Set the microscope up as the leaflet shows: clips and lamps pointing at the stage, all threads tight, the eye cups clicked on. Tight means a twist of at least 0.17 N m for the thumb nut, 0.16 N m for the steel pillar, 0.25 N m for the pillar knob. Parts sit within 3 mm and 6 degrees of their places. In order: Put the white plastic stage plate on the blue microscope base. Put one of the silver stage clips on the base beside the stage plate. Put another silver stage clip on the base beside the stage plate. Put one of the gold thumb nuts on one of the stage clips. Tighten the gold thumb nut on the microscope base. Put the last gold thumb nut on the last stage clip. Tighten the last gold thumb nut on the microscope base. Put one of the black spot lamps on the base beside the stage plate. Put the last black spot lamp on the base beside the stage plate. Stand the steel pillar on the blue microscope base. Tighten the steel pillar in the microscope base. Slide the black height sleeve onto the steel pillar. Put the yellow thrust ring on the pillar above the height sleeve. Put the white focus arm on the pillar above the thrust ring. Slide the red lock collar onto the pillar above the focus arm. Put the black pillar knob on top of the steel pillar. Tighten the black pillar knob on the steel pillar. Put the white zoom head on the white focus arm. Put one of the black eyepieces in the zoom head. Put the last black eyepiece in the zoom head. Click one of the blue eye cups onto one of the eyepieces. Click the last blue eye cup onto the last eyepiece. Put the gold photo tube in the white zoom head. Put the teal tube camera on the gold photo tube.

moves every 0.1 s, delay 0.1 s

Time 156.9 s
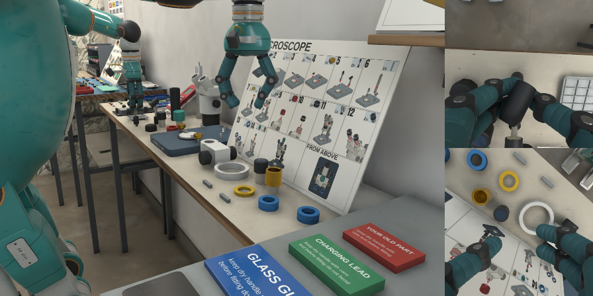C519 R512533427500600500406500534034t500474645i512525647m488525647e489483355 L427559541500600500452500588003t500512645i512494647m488489647e363482574

Lm500506500
L500503500t500497499i500503499m500502499
L500506500t500492497i500506498m500503498
L500506499m500502498
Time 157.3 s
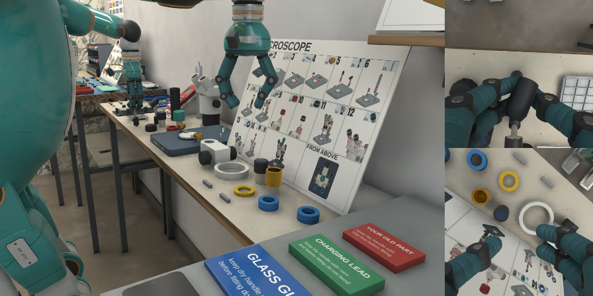C519 R512533427500600500406500534034t500474645i512525647m488525647e489483355 L427559541500600500452500588004t500515646i512493647m488494647e363482574

L500505500t500497499i500503499m500501500
L500504500t500502501i500500499m500499501
Lt500505501i500497500m500498501
Lt500506501i500495501m500497501
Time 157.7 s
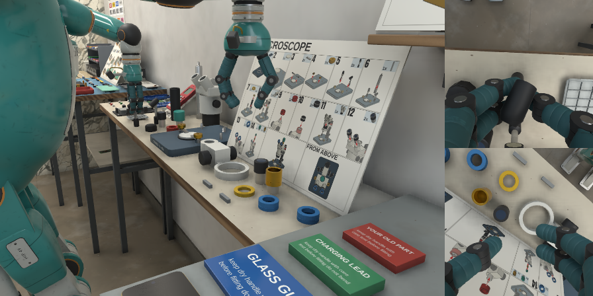C519 R512533427500600500406500534034t500474645i512525647m488525647e489483355 L427562541500600500452500588000t500510644i512495646m488495646e363483574

Lt500506500i500494501m500495500
Lt500506500i500494500m500494500
Lt500512500i500485500m500484500
Lt500518500i500479500m500478500
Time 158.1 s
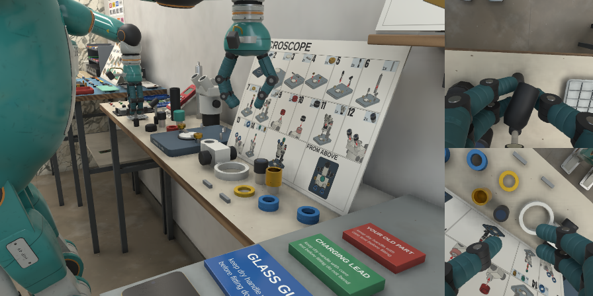C519 R512533427500600500406500534034t500474645i512525647m488525647e489483355 L427562541500600500452500588010t500517645i512490646m488491646e363484574

Lt500513500
Lt500506500m500488500
Lt500501500
hold
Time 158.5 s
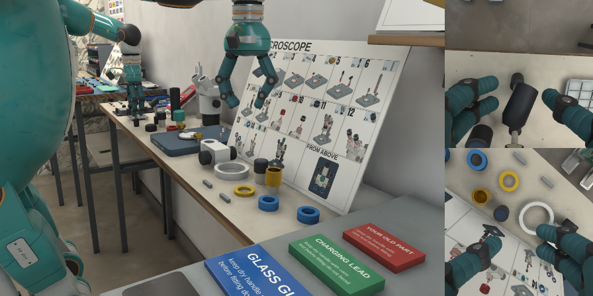C519 R512533427500600500406500534034t500474645i512525647m488525647e489483355 L427562541500600500452500588045t500532645i512471646m488471646e363484574

hold
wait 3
L500503501500507499500t500498500i500502500m500501500
L500507501500514499500t500494499i500505499m500504499
L500510500500521500500t500498500i500502500m500502500
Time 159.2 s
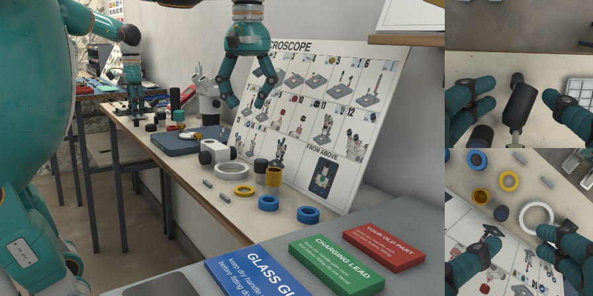C519 R512533427500600500406500534034t500474645i512525647m488525647e489483355 L427562541500600500456500590046t500532645i512469646m488469646e363484574

L501512500500526500500t500501500i500499500m500500501
L501512500500525500500m500499501
L500511500500521500500
L501510500500512499500
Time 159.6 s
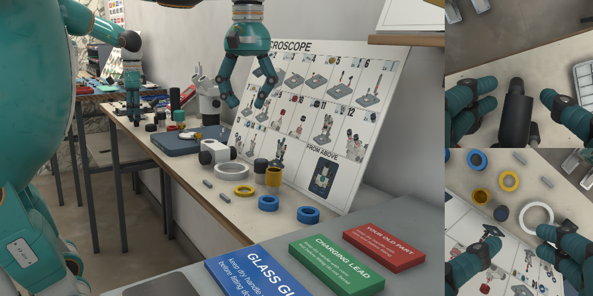C519 R512533427500600500406500534034t500474645i512525647m488525647e489483355 L427567541500600500489500599043t500530645i512471646m488470647e364486574

L500508500500504499500t500497500i500504500m500504500e502501499
L500505500t500496500m500505500
Li500504500m500505500
Lt500496500i500504500m500505500
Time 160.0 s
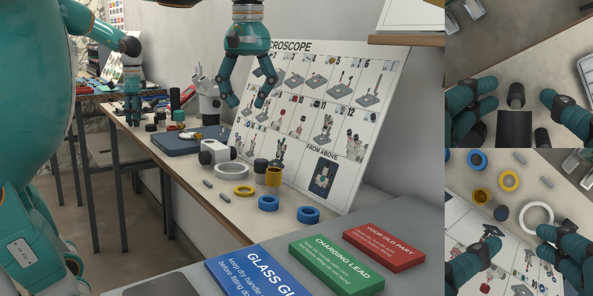C519 R512533427500600500406500534034t500474645i512525647m488525647e489483355 L427571542501600500501500600040t500529645i512472646m488473647e364486573

Lt500496500i500504500m500505500
Lt500496500i500504500m500505500
Lt500496500i500504500m500505500
Lt500496501i500504501m500505500
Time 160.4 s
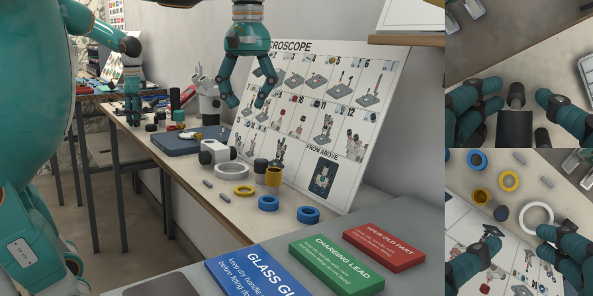C519 R512533427500600500406500534034t500474645i512525647m488525647e489483355 L427571542501600500501500600030t500524645i512477646m488478647e364486573

Lt500496501i500504501m500505500
Lt500496500i500505500m500505500
Lt500495500i500506500m500505500
Lt500494500i500506500m500505500
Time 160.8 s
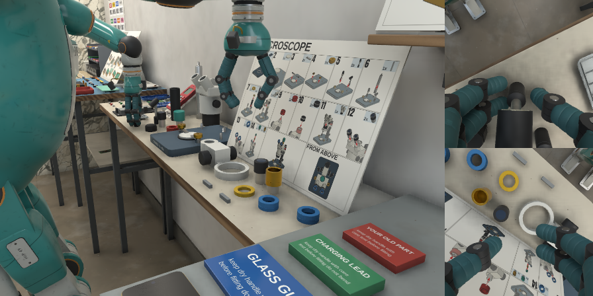C519 R512533427500600500406500534034t500474645i512525647m488525647e489483355 L427571542501600500500500600020t500520646i512481647m488484647e364486573

Lt500495500i500505500m500505500
Lt500495500i500506500m500501500
Lt500499500i500506500
Lt500498499i500502499m500503499
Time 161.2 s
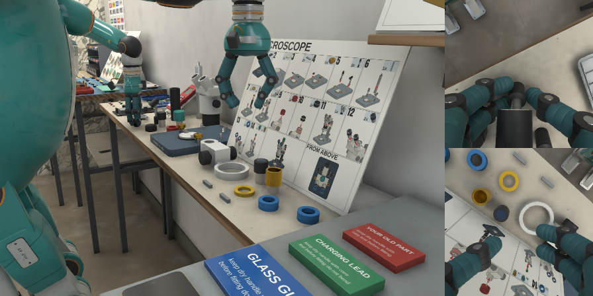C519 R512533427500600500406500534034t500474645i512525647m488525647e489483355 L427571542501600500500500600011t500515646i512487647m488487647e364486573

Lt500494497i500504497m500507497
Lt500489495i500506496m500510496
Lt500490496m500509497
Li500505498
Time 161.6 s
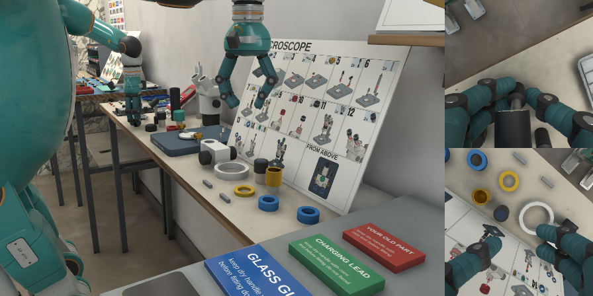C519 R512533427500600500406500534034t500474645i512525647m488525647e489483355 L427571542501600500500500600008t500514645i512489646m488488647e364486573

hold
Lt500492497
hold
hold
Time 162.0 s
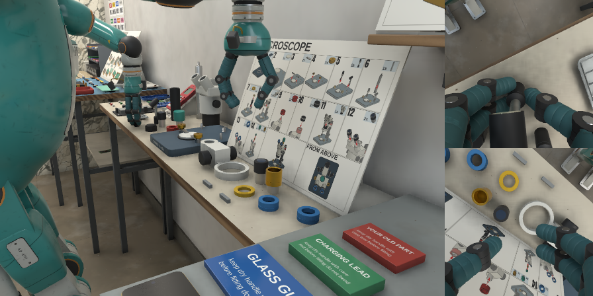C519 R512533427500600500406500534034t500474645i512525647m488525647e489483355 L427571542501600500500500600007t500513645i512489646m488488647e364486573

L499495501
L499490501
L500484501
L500481500
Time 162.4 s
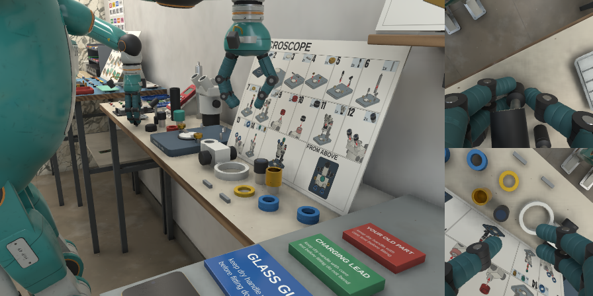C519 R512533427500600500406500534034t500474645i512525647m488525647e489483355 L427569542501600500500500600007t500513645i512489646m488488647e364485574

L500480500
L500482500
L500489500
hold
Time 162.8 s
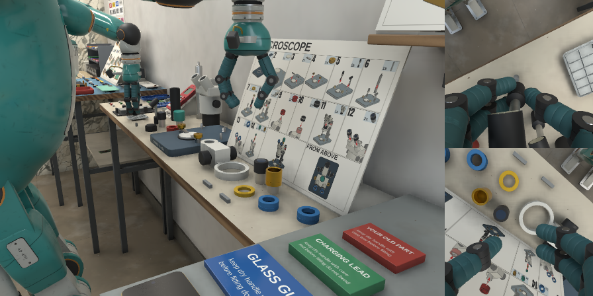C519 R512533427500600500406500534034t500474645i512525647m488525647e489483355 L427560542501600500500500600007t500513645i512489646m488488647e363481574

hold
L501500500
L502499499
L507497495500501500500
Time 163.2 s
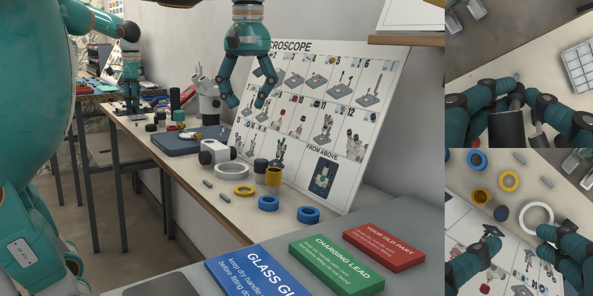C519 R512533427500600500406500534034t500474645i512525647m488525647e489483355 L427559542501600500500500600007t500513645i512489646m488488647e363480574

L514495489500503500500
L524492482500505500500
L534490475500506500500
L541489470499507500500e547506488
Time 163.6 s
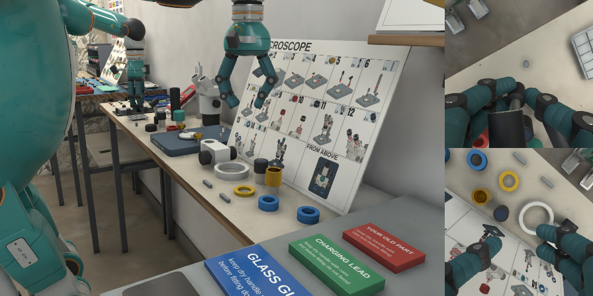C519 R512533427500600500406500534034t500474645i512525647m488525647e489483355 L433557537501600500505500600007t500513645i512489646m488488647e370482573

L545490467499507500500e551505484
L546494465499508500500e551507479
L546497465499508499500e549508474
L546501466499507499500e546507471
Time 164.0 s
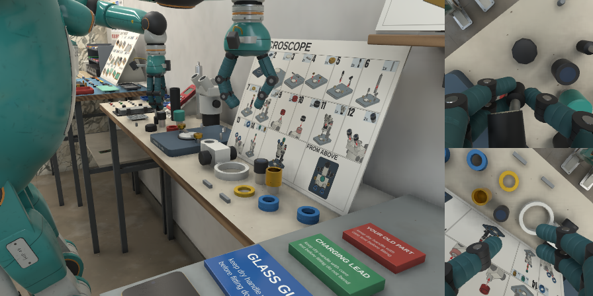C519 R512533427500600500406500534034t500474645i512525647m488525647e489483355 L453553523500600498516502599007t500513645i512489646m488488647e392485566

L546504466499508499500t500491496m500510496
L546506465499508499500t500489495i500506498m500511495
L546505465500508499500t500488495i500507498m500512495
L546505465500508499500
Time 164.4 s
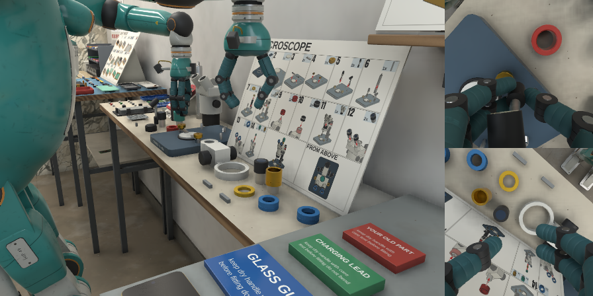C519 R512533427500600500406500534034t500474645i512525647m488525647e489483355 L473555508500600496528503596007t500513645i512489646m488489647e412488552

L545505466499508499500
L542505468499507499500i500508497
L537504473499506499500
L527503480500505499500
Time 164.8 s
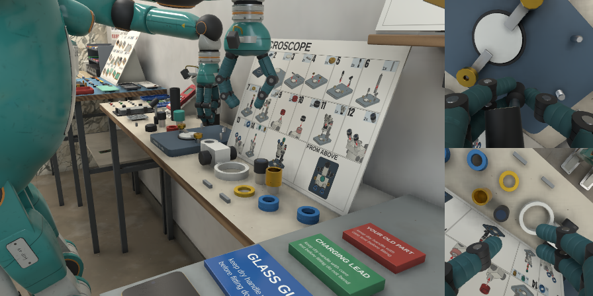C519 R512533427500600500406500534034t500474645i512525647m488525647e489483355 L493557492499600495539505592006t500512645i512489646m488489647e428489530

L518501487500503499500
L509501495
Lt500493497i500504498m500508496
L500500501
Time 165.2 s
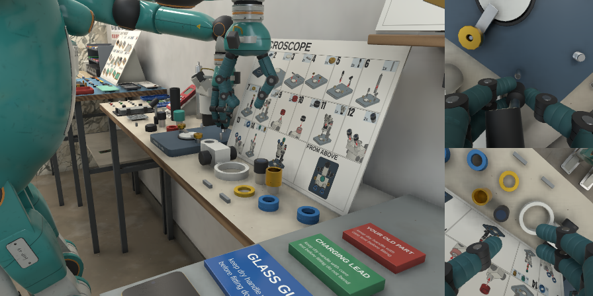C519 R512533427500600500406500534034t500474645i512525647m488525647e489483355 L502558486499600495543505590006t500512645i512489646m488489647e433488517

hold
L499501501m500508497
L496504502501502501500
L493506503501503503500
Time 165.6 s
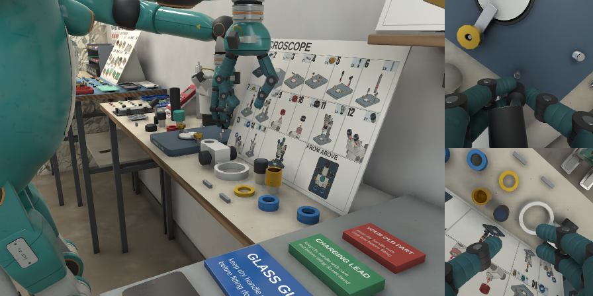C519 R512533427500600500406500534034t500474645i512525647m488525647e489483355 L502558486500600495543505590007t500513645i512489646m488489646e433489518

L494506502500503503500
L497506501
L500505500
L501505500
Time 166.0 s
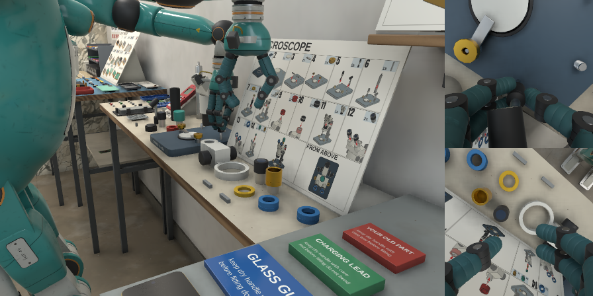C519 R512533427500600500406500534034t500474645i512525647m488525647e489483355 L499561487496600495547506588007t500513645i512489646m488489646e433490518

L500505500
L499505500
hold
hold
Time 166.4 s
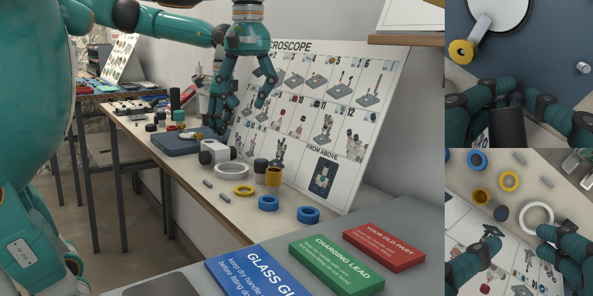C519 R512533427500600500406500534034t500474645i512525647m488525647e489483355 L499563487496600495547506588007t500513645i512489646m488488646e433491517

hold
L500503500
L500506500
L500507500
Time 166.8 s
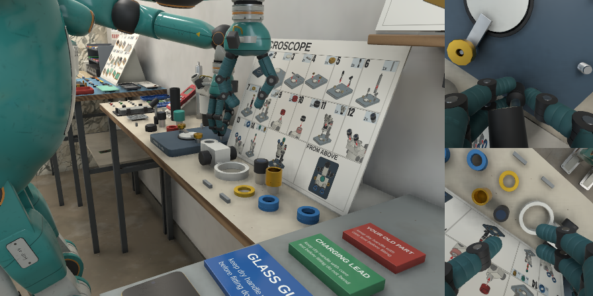C519 R512533427500600500406500534034t500474645i512525647m488525647e489483355 L499563487497600495547506588007t500513645i512489646m488488646e433491517

L500506500
L500504501
hold
Lt500491496i500506498m500510496
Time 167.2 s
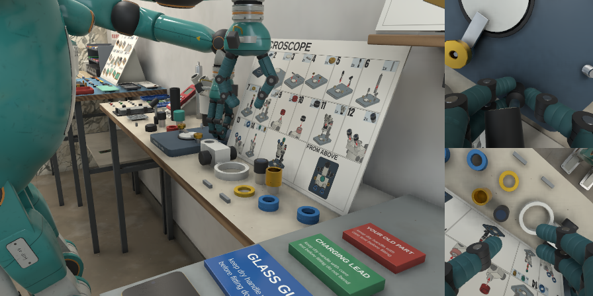C519 R512533427500600500406500534034t500474645i512525647m488525647e489483355 L499566487497600495547506588007t500512645i512489646m488488646e433492516

Lt500490496i500507498m500511496
Lt500489495i500508497m500512495
L500500500
Lt500492497i500506498m500509497
Lt500497499i500502499m500503499
Lt500501500i500499500m500499500
Lt500502500i500498500m500498500
Lt500503500i500496500m500497500
Lt500504500i500495500m500496500
Lt500513500i500485500m500486500
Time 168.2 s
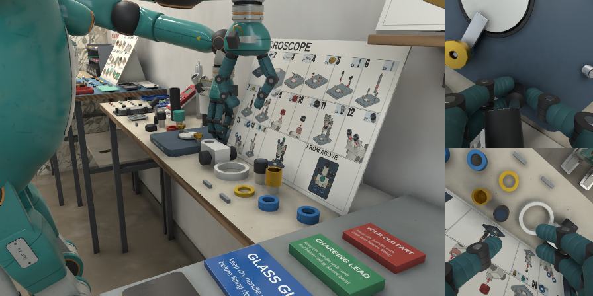C519 R512533427500600500406500534034t500474645i512525647m488525647e489483355 L499566487496600495547506588012t500515645i512486646m488486647e433492516

Lt500517500i500482500m500482500
Lm500485500
Lt500508500i500492500m500492500
hold
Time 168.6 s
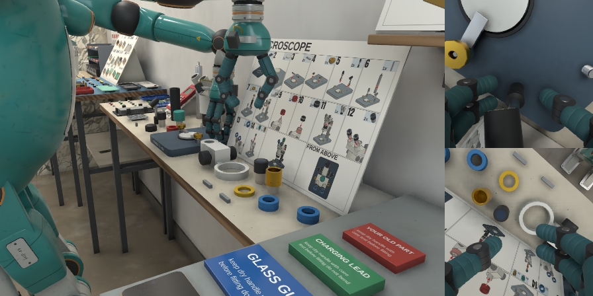C519 R512533427500600500406500534034t500474645i512525647m488525647e489483355 L499566487497600495547506588045t500531645i512470646m488470647e433492516

hold
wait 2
L500492500
L500482500
L501471501
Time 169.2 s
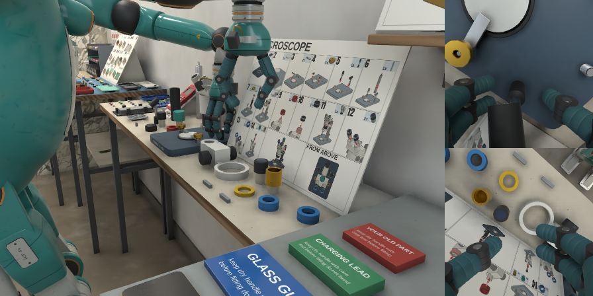C519 R512533427500600500406500534034t500474645i512525647m488525647e489483355 L499563487497600495546506588047t500533645i512468646m488468647e433492516

L500464501t500505500i500495500m500495500
L500459501t500507500i500494500m500494500
L497461502500503500500m500494500
L489472512500517500500
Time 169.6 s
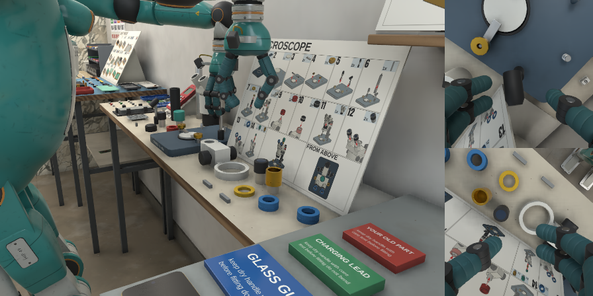C519 R512533427500600500406500534034t500474645i512525647m488525647e489483355 L499547488497600496547505588056t500537645i512464646m488464647e433484521

L479485523500531500500
L472496531500540500500
L469501534500545500500
L468503535500547500500
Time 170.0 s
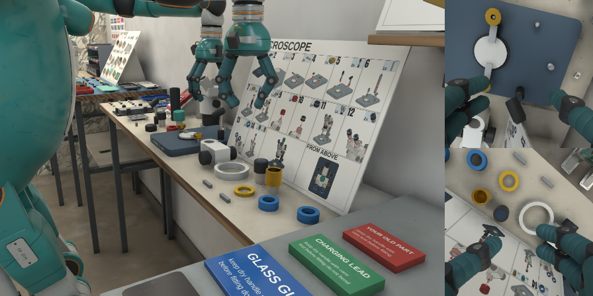C519 R512533427500600500406500534034t500474645i512525647m488525647e489483355 L489541498496600498583504555060t500539645i512463646m488462647e428480534

L467503535500547499500
L468503535500546499500
L468503535500547500500
L468503535499547500500
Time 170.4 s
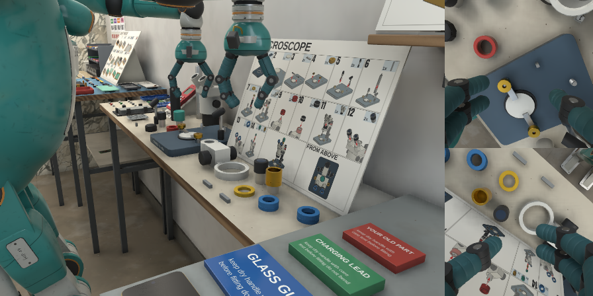C519 R512533427500600500406500534034t500474645i512525647m488525647e489483355 L475543514497600501599503487060t500539645i512463646m488462647e415479551

L468503535499547500500
L468503536499547500500
L468503536499547500500
L467503535499547500500
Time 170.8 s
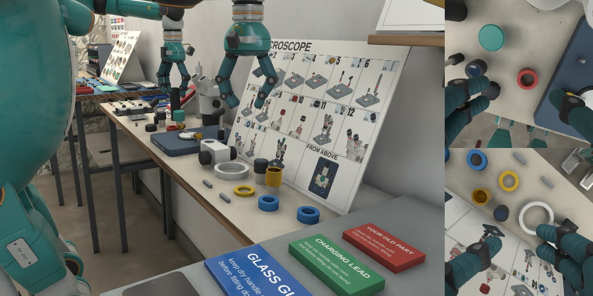C519 R512533427500600500406500534034t500474645i512525647m488525647e489483355 L460544530499600501566502425060t500539645i512463646m488462647e399476564

L468503534499547500500
L471503532499543500500
L475502528499537500500
L482501520499527500500
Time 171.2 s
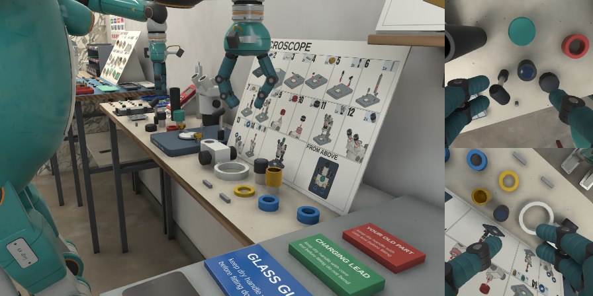C519 R512533427500600500406500534034t500474645i512525647m488525647e489483355 L447545544500600501504501400060t500539645i512463646m488462647e381473572

L489501512499517500500
L495500506500509500500
hold
hold
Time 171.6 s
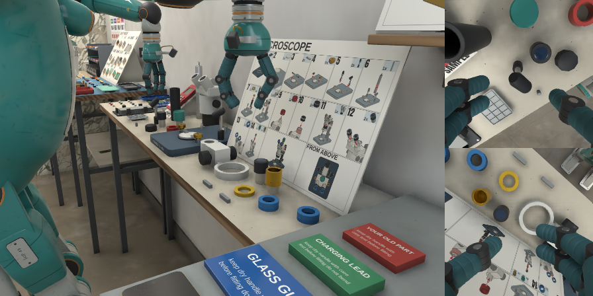C519 R512533427500600500406500534034t500474645i512525647m488525647e489483355 L442545549500600500481500402060t500539645i512463646m488462647e374472574

hold
Lt500499500i500501500m500501500
Lt500495500i500504500m500504500
Lt500499500i500501500m500501500
Lt500495500i500504500m500504500
Lt500498500i500501500m500502500
Lt500496500i500503500m500503500
L501505500t500500501i500500501m500501500
L501512499
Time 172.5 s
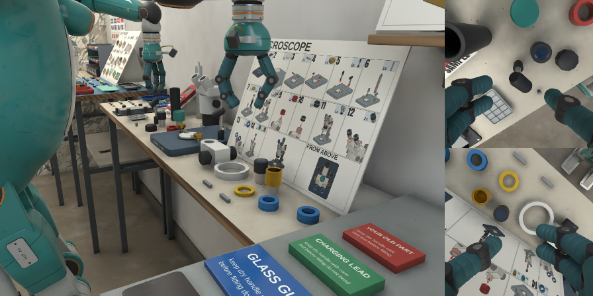C519 R512533427500600500406500534034t500474645i512525647m488525647e489483355 L443545549500600500481500402051t500534645i512466646m488466647e374471574

L501520498500501501500t500501500i500499500
L500526499
L500530499
L500531500
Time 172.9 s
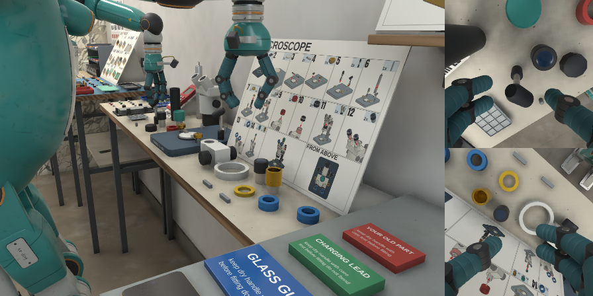C519 R512533427500600500406500534034t500474645i512525647m488525647e489483355 L443555549499600500481500402052t500535645i512466647m488466647e376476573

L500529499
L500526500
L500520500
L499513500
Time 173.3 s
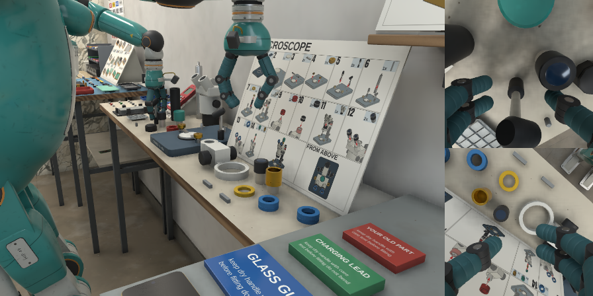C519 R512533427500600500406500534034t500474645i512525647m488525647e489483355 L443568549499600500481500402052t500535645i512466646m488466647e377483572

L500508500
hold
hold
Lt500496500i500504500m500504500
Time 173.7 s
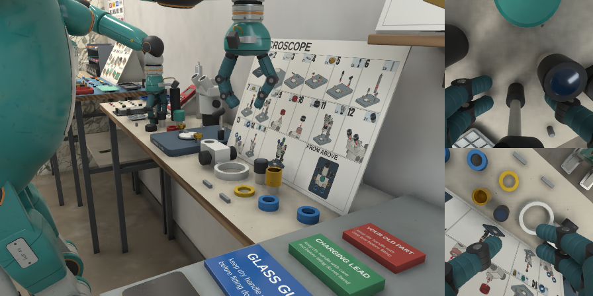C519 R512533427500600500406500534034t500474645i512525647m488525647e489483355 L443570548499600500480500402052t500535645i512466646m488466647e378485571

Lt500495500i500505500m500505500
Lm500505500
Lt500495500i500505500m500505500
Lt500495500i500505500m500505500
Lt500495500i500505500m500505500
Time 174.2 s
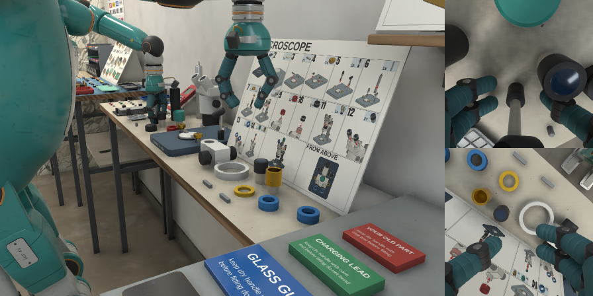C519 R512533427500600500406500534034t500474645i512525647m488525647e489483355 L443570548499600500480500402041t500529645i512471647m488472647e378485571

Lt500495500i500505500m500505500
Lt500495500i500505500m500505500
Lt500495500i500505500m500505500
Lt500495500i500505500m500505500
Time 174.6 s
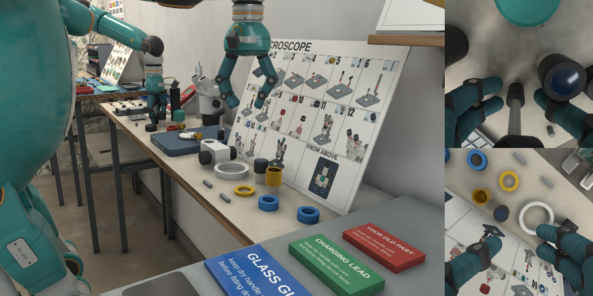C519 R512533427500600500406500534034t500474645i512525647m488525647e489483355 L443570548499600500480500402029t500523645i512477647m488478647e378485571

Lt500495500i500505500m500505500
Lt500495500i500505500m500505500
Lt500495500i500505500m500505500
Lt500495500i500505500m500506500
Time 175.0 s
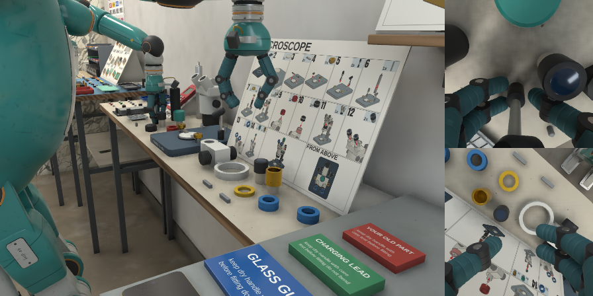C519 R512533427500600500406500534034t500474645i512525647m488525647e489483355 L443570548499600500481500402017t500517645i512482647m488483647e378485571

Lt500495500i500505500m500506500
Lt500495500i500505500m500501500
Lt500501500i500505500
Li500502500
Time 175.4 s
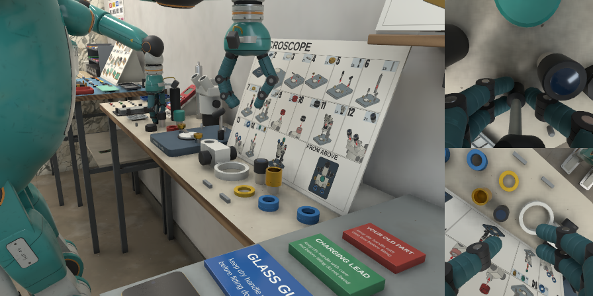C519 R512533427500600500406500534034t500474645i512525647m488525647e489483355 L443570548499600500480500402010t500514646i512487647m488486648e378485571

L500499500t500495498i500502499m500507498
L500496500t500490497i500504498m500509497
L500490500t500493498i500503498m500507498
L500485500t500494498i500504498m500507498
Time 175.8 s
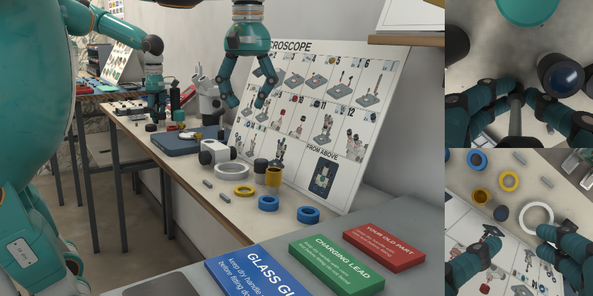C519 R512533427500600500406500534034t500474645i512525647m488525647e489483355 L443569548499600500480500402008t500513645i512489647m488486647e377485572

L500482500t500493497i500505498m500508497
L500480500
L500481500t500492497m500509497
L500489500i500505498
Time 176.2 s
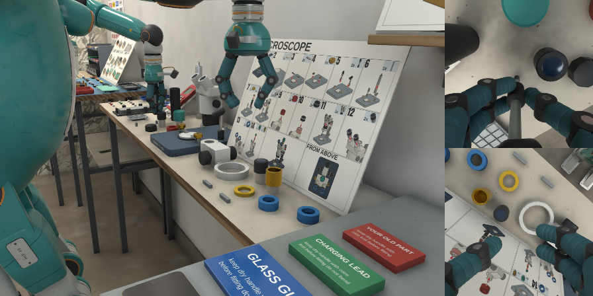C519 R512533427500600500406500534034t500474645i512525647m488525647e489483355 L443561549499600500481500402008t500512645i512489646m488487647e376481573

L500496500
hold
hold
L500492500500499500500t500491496i500506498
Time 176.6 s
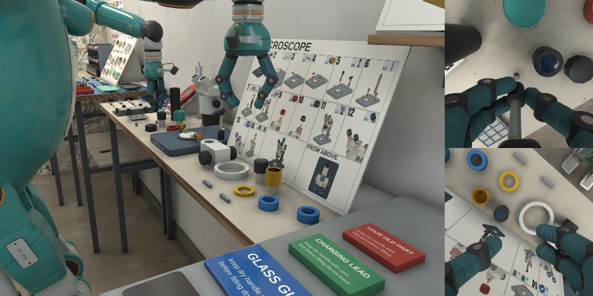C519 R512533427500600500406500534034t500474645i512525647m488525647e489483355 L443559548499600500480500402007t500512645i512489646m488487647e376479573

L502484499500497500500
L511479491500493500500m500509496
L521479481500488501500
L532482471500482502500e537497488
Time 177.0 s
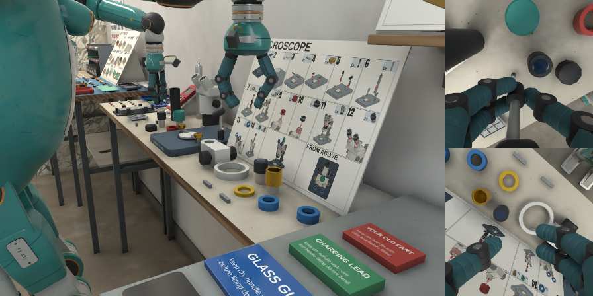C519 R512533427500600500406500534034t500474645i512525647m488525647e489483355 L446552546499600500488500401007t500512645i512489646m488487647e377477573

L539485465500478502500
L541487462500477502500t500490496m500510496
L541491462500476502500
L540501462500476502500
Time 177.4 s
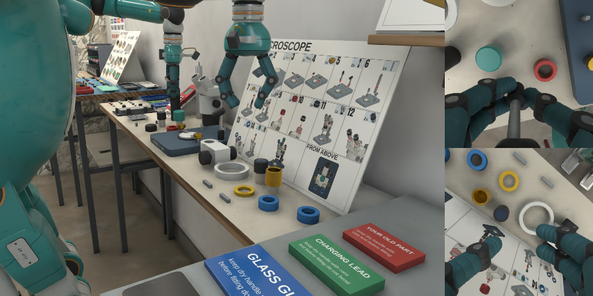C519 R512533427500600500406500534034t500474645i512525647m488525647e489483355 L463545530496600499521500402007t500512645i512489646m488487647e396477565

L539512464500477502500
L533523470500481501500
L526526476500485500500
L517522483500489500500
